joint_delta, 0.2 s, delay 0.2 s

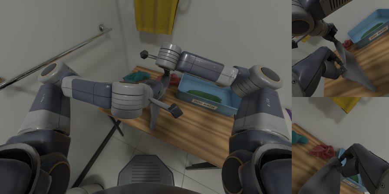R joints 26 92 -77 101 44 -107 87, 541 -123 274, 19 -9 -98, 89 -41 21, 0, tips 14 38 122, 16 57 124, 7 45 62, -10 43 56, -22 42 51. L joints 13 92 -72 126 52 -99 79, 366 -41 274, 19 -8 -98, -89 41 -21, 0, tips 15 -39 123, 16 -56 125, 7 -45 62, -10 -43 56, -22 -42 51. Torso joints 503. Base. Head 0 52. Camera 109 -1 617, 61 0 -79, 0 -100 0

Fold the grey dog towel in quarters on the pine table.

R428468454425477536530500t501505499i501495498m500500500r500500500l500500500 L621433446530460577434501t501492497i501509497m500500500r499500500l501501501 T502 B500500500
